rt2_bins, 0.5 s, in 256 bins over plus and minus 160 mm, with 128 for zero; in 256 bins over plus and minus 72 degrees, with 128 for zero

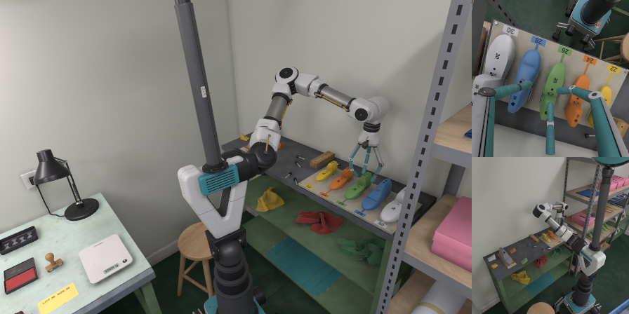R -85 -618 95, 0 6 -100, 100 -3 0, 50, tips 0 -51 199, 19 11 199, -19 11 200. Base. Camera -764 304 813, 78 -39 -49, -49 -87 -9

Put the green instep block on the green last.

0 221 158 136 129 128 97 182 128 128 128 128 128 128 128 128 128 128 128 128
